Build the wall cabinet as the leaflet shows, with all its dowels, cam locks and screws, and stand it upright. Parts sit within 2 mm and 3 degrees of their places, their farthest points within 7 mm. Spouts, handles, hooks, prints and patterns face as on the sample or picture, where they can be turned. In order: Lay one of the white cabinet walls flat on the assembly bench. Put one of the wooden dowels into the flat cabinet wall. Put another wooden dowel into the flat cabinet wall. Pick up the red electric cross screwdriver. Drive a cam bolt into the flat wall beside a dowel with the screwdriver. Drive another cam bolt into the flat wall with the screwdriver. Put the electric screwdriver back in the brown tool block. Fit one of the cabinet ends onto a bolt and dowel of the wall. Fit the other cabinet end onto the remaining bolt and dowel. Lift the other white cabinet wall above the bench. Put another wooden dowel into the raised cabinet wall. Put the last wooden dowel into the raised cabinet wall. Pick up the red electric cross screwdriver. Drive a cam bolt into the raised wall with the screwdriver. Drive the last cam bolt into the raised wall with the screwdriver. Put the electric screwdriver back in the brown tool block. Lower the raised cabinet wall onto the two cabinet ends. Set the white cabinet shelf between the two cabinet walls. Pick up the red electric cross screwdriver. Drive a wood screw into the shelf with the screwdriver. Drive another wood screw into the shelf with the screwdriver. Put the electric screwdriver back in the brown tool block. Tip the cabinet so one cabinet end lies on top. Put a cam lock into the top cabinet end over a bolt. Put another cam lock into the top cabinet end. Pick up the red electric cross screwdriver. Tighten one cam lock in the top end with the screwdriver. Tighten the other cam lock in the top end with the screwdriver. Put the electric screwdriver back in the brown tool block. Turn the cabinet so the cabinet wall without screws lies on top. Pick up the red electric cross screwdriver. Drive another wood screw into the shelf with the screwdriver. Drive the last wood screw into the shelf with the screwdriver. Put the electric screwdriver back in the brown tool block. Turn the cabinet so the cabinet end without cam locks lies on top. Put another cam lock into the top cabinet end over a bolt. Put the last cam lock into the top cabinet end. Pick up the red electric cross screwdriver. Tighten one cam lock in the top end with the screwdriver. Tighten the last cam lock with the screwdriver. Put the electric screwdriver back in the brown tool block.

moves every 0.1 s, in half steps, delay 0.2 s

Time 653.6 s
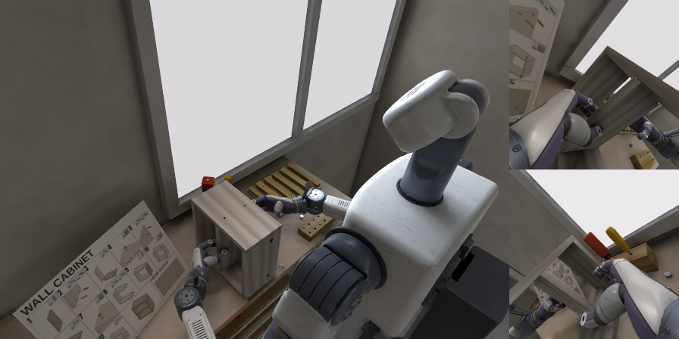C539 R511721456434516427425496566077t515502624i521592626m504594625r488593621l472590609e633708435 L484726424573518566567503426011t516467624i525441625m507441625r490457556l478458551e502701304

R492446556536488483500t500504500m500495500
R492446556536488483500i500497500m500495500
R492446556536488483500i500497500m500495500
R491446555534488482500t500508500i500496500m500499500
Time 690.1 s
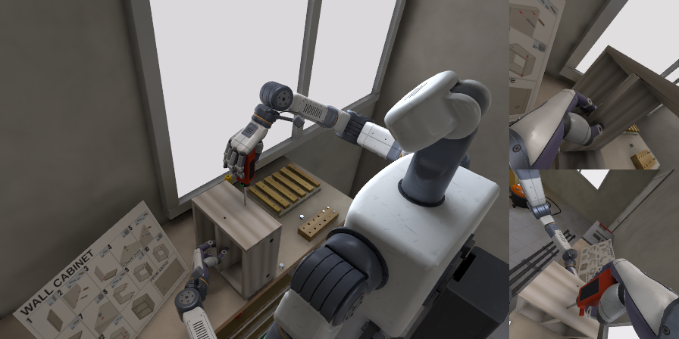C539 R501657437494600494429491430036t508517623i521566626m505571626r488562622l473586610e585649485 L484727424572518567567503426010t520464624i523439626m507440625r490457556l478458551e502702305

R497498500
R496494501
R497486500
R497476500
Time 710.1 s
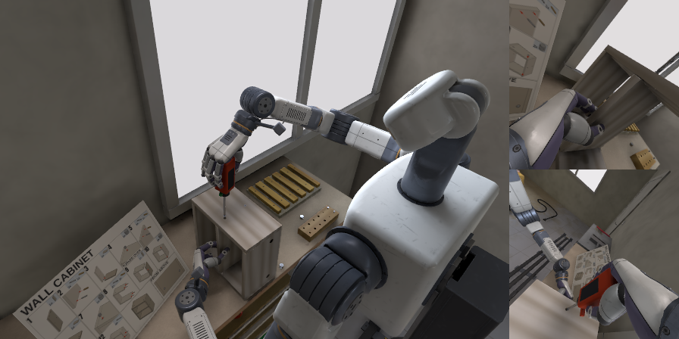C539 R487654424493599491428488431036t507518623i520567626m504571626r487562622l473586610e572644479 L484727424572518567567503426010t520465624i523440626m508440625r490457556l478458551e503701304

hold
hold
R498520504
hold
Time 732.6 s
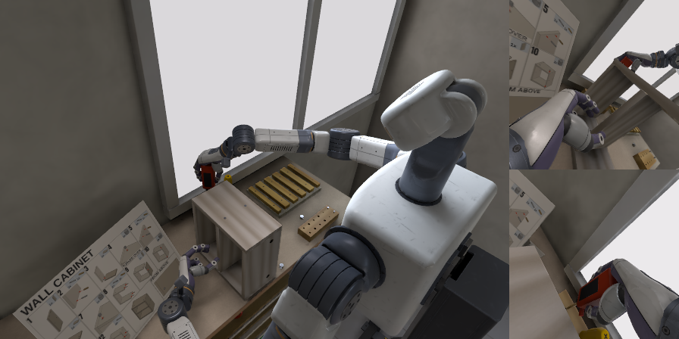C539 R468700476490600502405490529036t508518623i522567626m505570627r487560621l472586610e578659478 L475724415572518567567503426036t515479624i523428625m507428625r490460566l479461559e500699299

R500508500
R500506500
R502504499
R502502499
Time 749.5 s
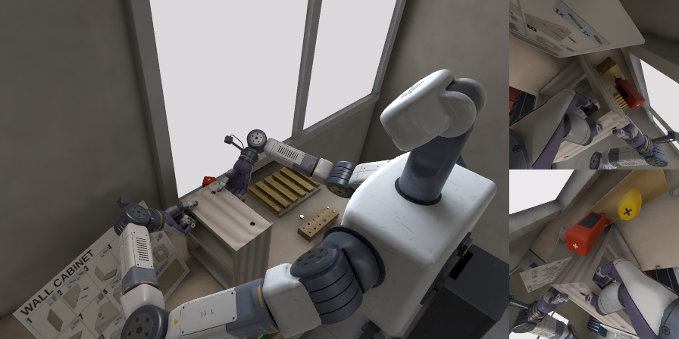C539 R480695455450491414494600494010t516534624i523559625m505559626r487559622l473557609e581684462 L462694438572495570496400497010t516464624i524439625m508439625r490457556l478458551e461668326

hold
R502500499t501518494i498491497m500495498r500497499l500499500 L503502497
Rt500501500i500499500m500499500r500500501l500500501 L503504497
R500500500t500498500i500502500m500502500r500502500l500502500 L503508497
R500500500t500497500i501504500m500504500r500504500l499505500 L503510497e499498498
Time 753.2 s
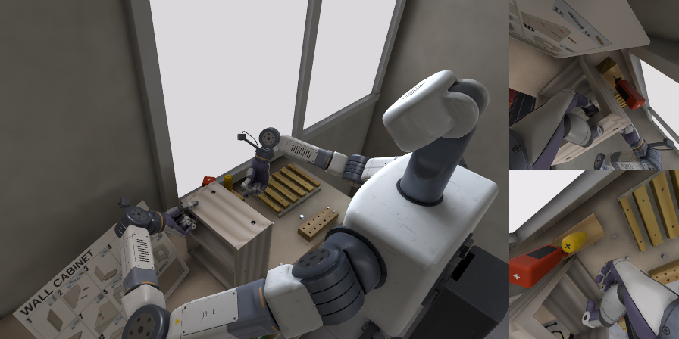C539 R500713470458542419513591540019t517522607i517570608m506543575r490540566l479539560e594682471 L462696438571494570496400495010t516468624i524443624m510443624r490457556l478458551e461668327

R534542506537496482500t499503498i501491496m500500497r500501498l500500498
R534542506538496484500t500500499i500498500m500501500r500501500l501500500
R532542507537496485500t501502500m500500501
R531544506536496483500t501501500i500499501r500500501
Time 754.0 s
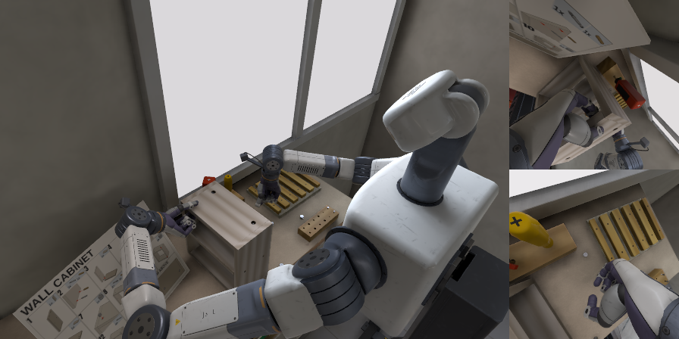C539 R514731473476584451527554580005t518531604i519560605m506543573r490541565l479539559e602683472 L463696438571494570496400495010t516468624i524443624m510443624r490457556l478458551e461668327

R532544507538496484500t500498501
R531546506538496484500
R532546504537496482500
R529546504536496483500
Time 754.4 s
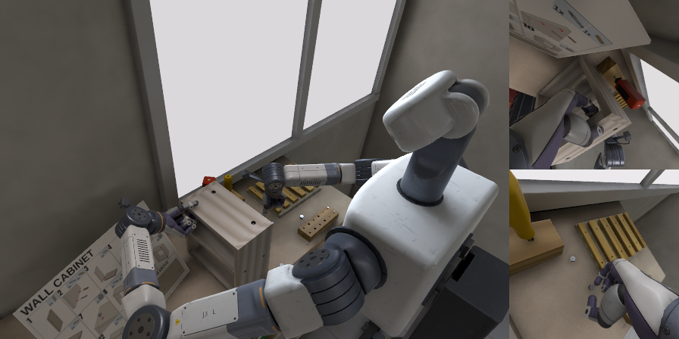C539 R522740475487596474529529591011t517528606i518565607m506543574r490540566l479539560e603683472 L463696438571494570496400495010t516468624i524443624m510443624r490457556l478458551e461668327

R527542504533496486500
R521532503524496488500
R510516502513498494500
hold
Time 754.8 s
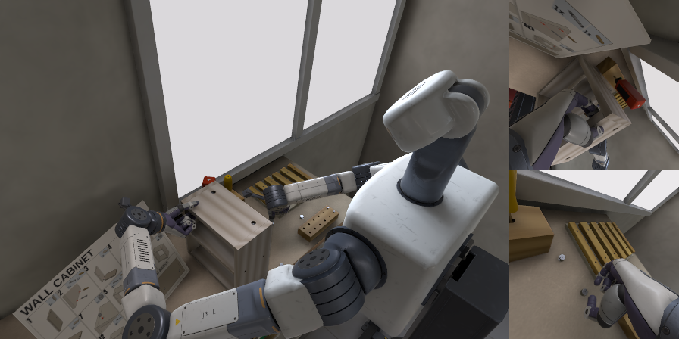C539 R528748476498600497528504596011t517528606i518565607m506543574r490540566l479539560e602686470 L463696438571494570496400495010t516468624i524443624m510443624r490457556l478458551e461668327

Li499509496
R498502501
hold
Lt505463482i498508497
R497504503
hold
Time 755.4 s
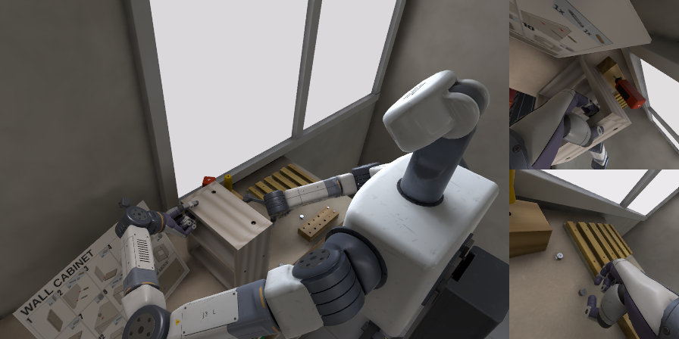C539 R529749476500600501528500596011t517528606i518565607m506543574r490540566l479539560e602687469 L463696438571494570496400495010t516468624i525443624m510443624r490457556l478458551e461668327

R497504503499500498500
hold
hold
R491520502
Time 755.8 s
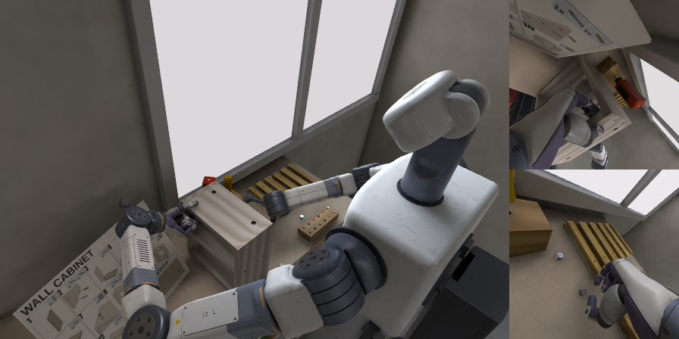C539 R529750476500600500528500596011t517528606i518565607m506543574r490540566l479539560e602687469 L463696438571494570496400495010t517468624i525443624m510443624r490457556l478458551e461668327

R485536504
R487540503
R491530502e489502493
R496522501
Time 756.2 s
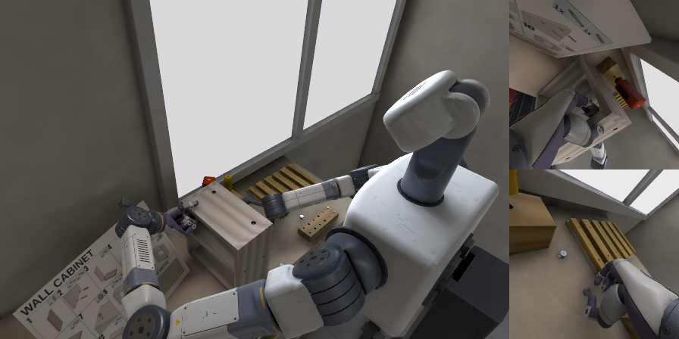C539 R528754477500600500528500596011t517528606i518565607m506543574r490540566l479539560e601688467 L463696438571494570496400495010t517468624i525443624m510443624r490457556l478458551e461668327

R497518503
hold
R497506503
hold
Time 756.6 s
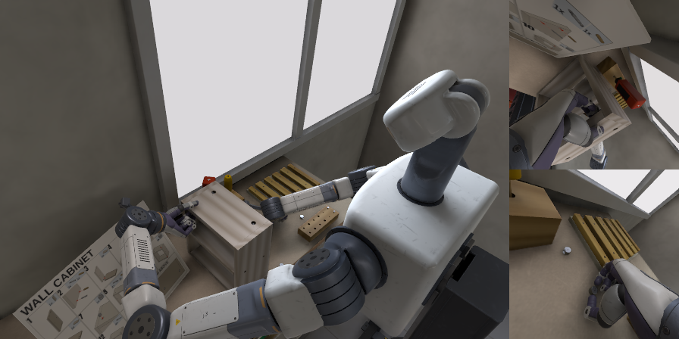C539 R527758477500600500528500596011t517528606i518565607m506543574r490540566l479539560e599688466 L463696438571494570496400495010t517468624i525443624m510443624r490457556l478458551e461668327

Ri500501500
Ri500501501
Rt500505500i500496500
hold
Ri501495500
Rt500502500i501495500
Ri501495500
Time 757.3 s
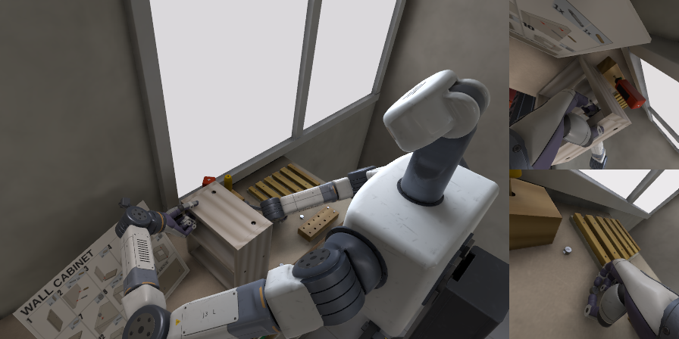C539 R527758477500600500528500596006t517532606i518563608m506543574r490540566l479539560e599689466 L463696438571494570496400495010t517468624i525443624m510443624r490457556l478458551e461668327

Rt500498500i500499500
Rt500500499i500499499m500500499l500500499
Rt500503498i500497498m500500497r500500497l500500497
Rt501504498l501500497
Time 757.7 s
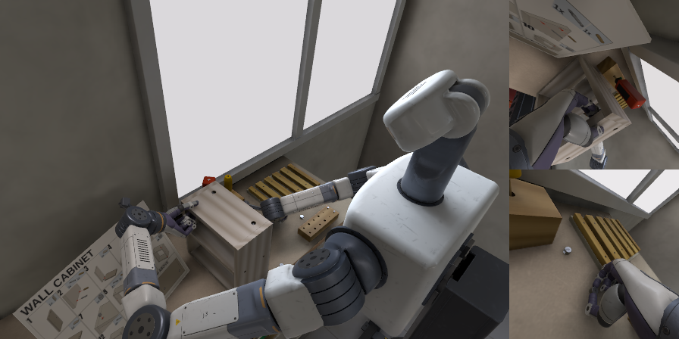C539 R527758477500600500528500596004t517532607i519559608m506543574r490540566l479539560e599689466 L463696438571494570496400495010t517468624i525443624m510443624r490457556l478458551e461668327

Rt501505498i501495498m500500497r500500497
Rm500500497r500500497l501501497
Rm500500497
Rm500500497r500500497
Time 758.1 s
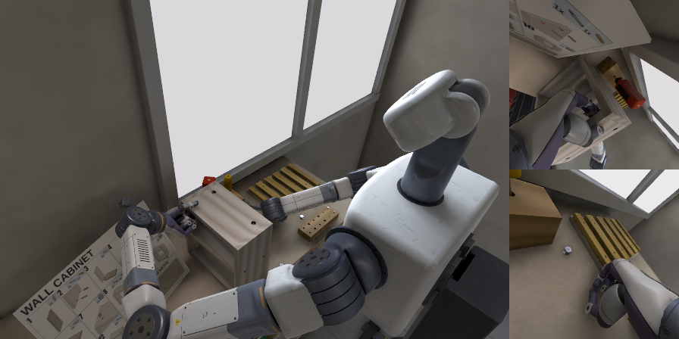C539 R527758477500600500528500596002t518533605i518558608m506543571r490540563l479539557e599689466 L463696438571494570496400495010t517468624i525443624m510443624r490457556l478458551e461668327

Rm500500497r500500497l500500498
hold
Rt500503499m500500497r500501497l500501498
R496500501
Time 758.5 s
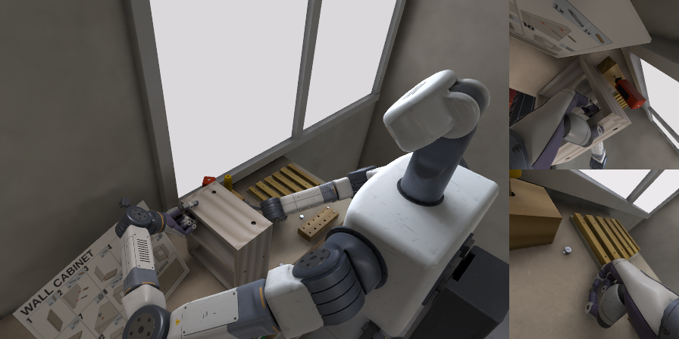C539 R527758477500600500528500596002t518534606i519559608m506543567r490540560l479540554e599689466 L463696438571494570496400495010t517468624i525443624m510443624r490457556l478458551e461668327

hold
Rm500501498r499501499l500501499
Lt506462481i498507497m495515491
hold
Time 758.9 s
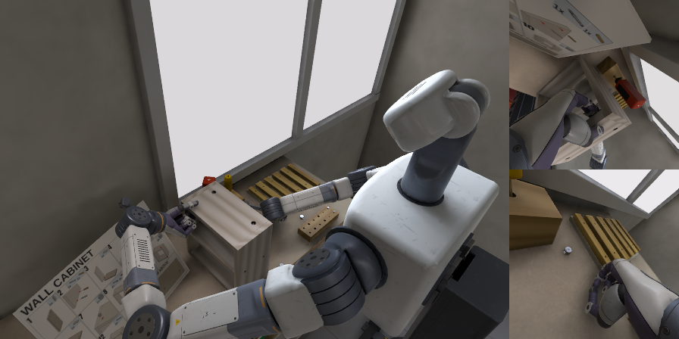C539 R527758477500600500528500596002t518534606i519559608m506543564r491541557l479541552e599689466 L463696438571494570496400495010t517468624i525443624m510443624r490457556l478458551e461668327

R498498501m500501499r500502499 Lm498513493
R502470499 Li498508497m503506498
R503434497500496500500
R487406497500484500500 Lt505463481m501510495
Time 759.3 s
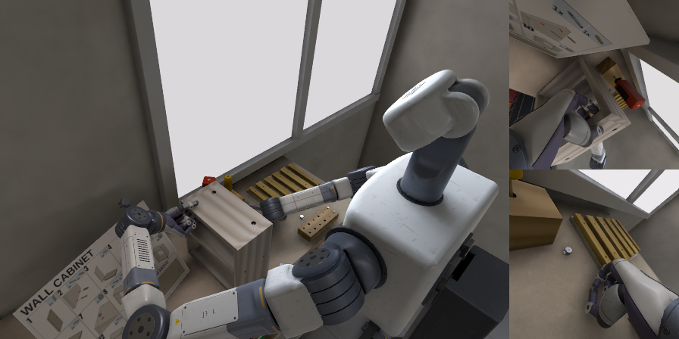C539 R527758477500600500528500596003t518534606i519559608m506545563r490542556l478542551e599689466 L462696438571494570496400495010t516468624i525443624m502443624r490457556l478458551e461668327

R469396497500472500500e495460538
R454390494499464498500e482452538
R451388494499462498500e478448536 L496518498
R449388495499462498500e477448532
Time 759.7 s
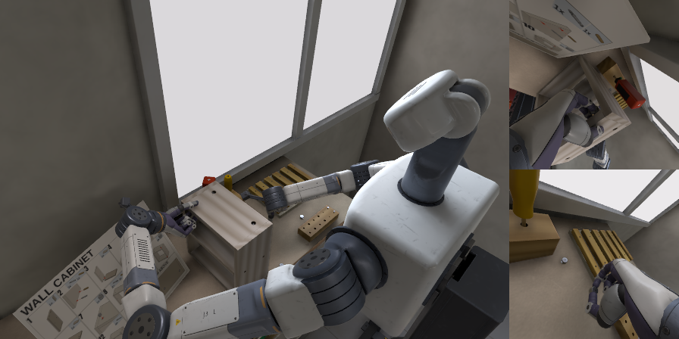C539 R525741476499600500519500598003t518534606i519559608m506545562r490543556l478542551e600684471 L463696438571494570496400495010t517467624i525442624m505442624r490457556l478458551e461668327

R449390495500462500500e475448529
R449390495500460500500e475448526
R451390494500460500500e474446525
R449388495500462500500e472442523
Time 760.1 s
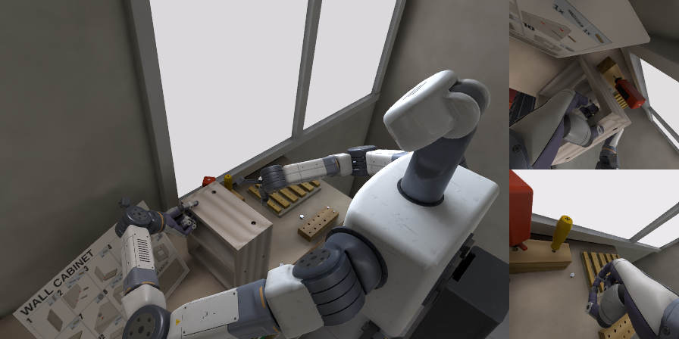C539 R516719474500600500493500600003t518534606i519559608m506545562r490543556l478542551e596673478 L463696438572494570496400495010t517467624i525442624m506442624r490457556l478458551e461668327

R449390495499462498500
R448392494499460498500
R445398491500460500500 Lt504463482m500511495
R438416482500460500500
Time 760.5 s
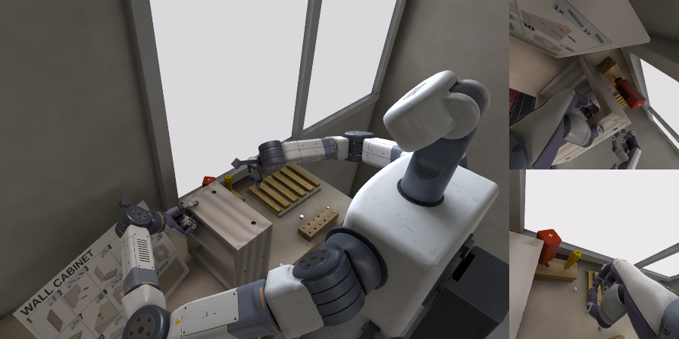C539 R507697473500600500467500594003t518534606i519559608m506545562r490543556l478542551e590662482 L463696438572494570496400495010t517467624i525442624m506442624r490457556l478458551e461668327

R430442470500460500500e456460495
R422480456500458500500e450476484
R414510444500458500500e448494475
R412536435498460501500e445510465
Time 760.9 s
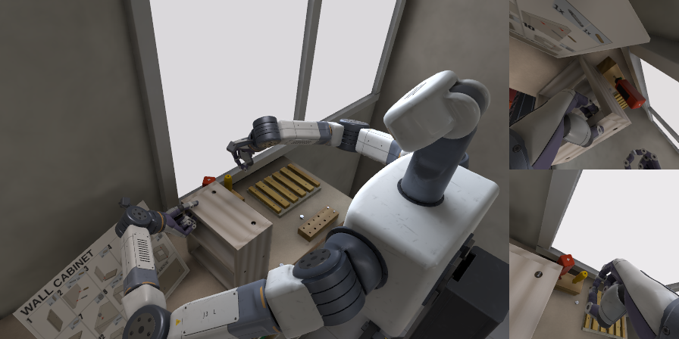C539 R495679469500600501442500581003t518534606i519559608m506545562r490543556l478542551e583653483 L463696438571494570496400495010t517467624i525442624m506442624r490457556l478458551e461668327

R418548439498466501500e451516463
R441554458498476501500
R466552478500486500500 Lt503463482m499512494
R488536495
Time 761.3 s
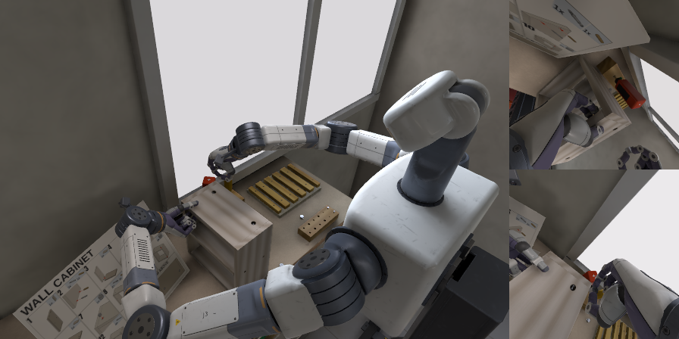C539 R479684457500600500422500563003t518534606i519559608m506545562r490543556l478542551e572653477 L463696438572494570496400495010t517467624i525442624m506442625r490457556l478458551e461668327

hold
hold
hold
hold
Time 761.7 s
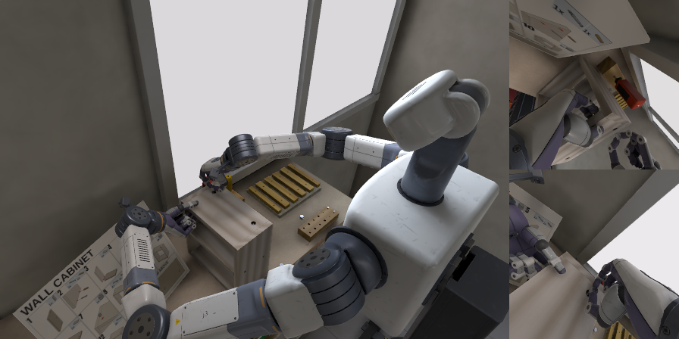C539 R476690454501600501418500558003t518534606i519559608m506545562r490543556l478542551e570656474 L463696438572494570496400495010t517467624i525442624m506443624r490457556l478458551e461668327

hold
R495504504
hold
Rt499503499i501494497
Lt502463482m499511495
hold
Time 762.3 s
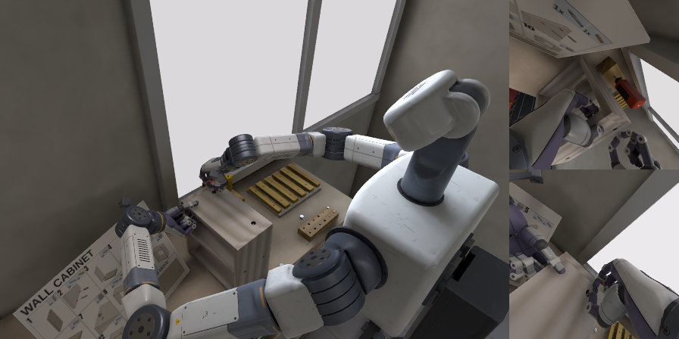C539 R475690454500600500419500558003t518534606i519559608m506545562r490543556l478542551e570656474 L463696438572494570496400495010t517468624i525442624m506443624r490457556l478458551e461668327

hold
R497504503
R498506501
R500510503
R500510503
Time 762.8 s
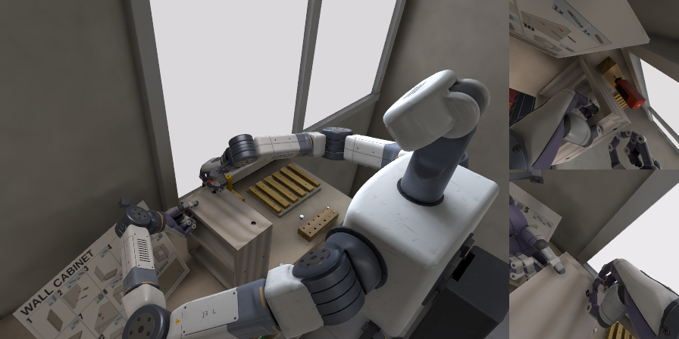C539 R475691454500600500419500558003t517534606i519558608m506545562r490543556l478542551e570656474 L463696438571494570496400495010t516467624i525442624m505442625r490457556l478458551e461668327

R497510503
R496508501
hold
hold
